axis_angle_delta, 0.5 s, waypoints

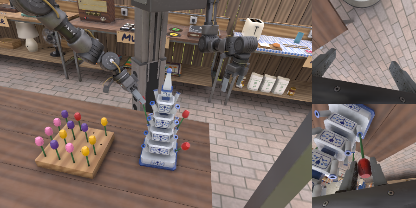R 307 -321 207, 50 43 -75, -87 22 -44, 26. L 439 125 222, 0 0 -100, 0 100 0, 110. Camera 882 -688 691, -64 50 -59, 57 82 7

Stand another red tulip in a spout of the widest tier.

right position: 0.4 0.0 -0.7; rotation: -0.31 0.95 -0.10 0.1; gripper: 2.0
left position: 0.0 0.0 0.0; rotation: -0.08 0.31 0.95 0.1
